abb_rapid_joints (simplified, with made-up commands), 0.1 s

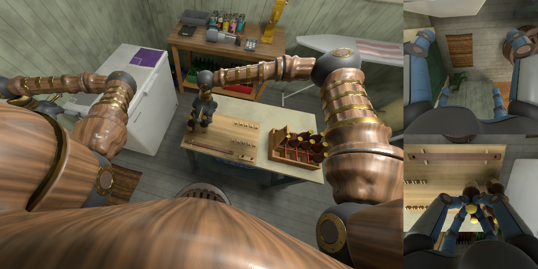R joints 14 89 -108 105 84 -72 52, 558 87 198, 0 0 -100, 76 65 0, 19, tips 0 -17 178, 19 0 178, 0 21 179, -20 1 178. L joints 19 70 84 97 -70 -98 13, 334 812 235, -1 0 -100, 61 -80 0, 195, tips 0 110 179, 110 0 179, 0 -110 179, -110 0 179. Torso joints 455. Base. Camera 102 17 880, 45 8 -89, 19 -98 0
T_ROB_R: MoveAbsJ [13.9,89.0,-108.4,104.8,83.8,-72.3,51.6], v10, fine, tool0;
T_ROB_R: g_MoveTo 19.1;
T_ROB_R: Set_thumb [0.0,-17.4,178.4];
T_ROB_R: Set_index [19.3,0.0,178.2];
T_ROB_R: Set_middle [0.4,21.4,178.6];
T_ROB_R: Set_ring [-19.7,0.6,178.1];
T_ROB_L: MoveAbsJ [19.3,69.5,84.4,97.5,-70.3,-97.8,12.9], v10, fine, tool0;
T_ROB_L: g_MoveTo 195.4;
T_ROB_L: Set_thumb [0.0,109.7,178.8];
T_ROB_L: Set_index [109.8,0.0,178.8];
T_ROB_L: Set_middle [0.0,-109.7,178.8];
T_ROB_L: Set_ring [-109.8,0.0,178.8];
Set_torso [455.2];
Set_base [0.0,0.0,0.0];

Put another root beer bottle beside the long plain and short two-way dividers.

T_ROB_R: MoveAbsJ [19.5,91.9,-107.8,111.2,85.0,-72.6,51.7], v300, fine, tool0;
T_ROB_R: g_MoveTo 4.1;
T_ROB_R: Set_thumb [0.0,7.9,161.8];
T_ROB_R: Set_index [-15.3,-0.3,153.5];
T_ROB_R: Set_middle [0.2,-15.0,153.2];
T_ROB_R: Set_ring [14.1,0.0,153.5];
T_ROB_L: MoveAbsJ [19.2,69.6,84.4,97.6,-70.4,-97.9,12.8], v10, fine, tool0;
Set_torso [453.8];
Set_base [0.1,-0.1,0.0];
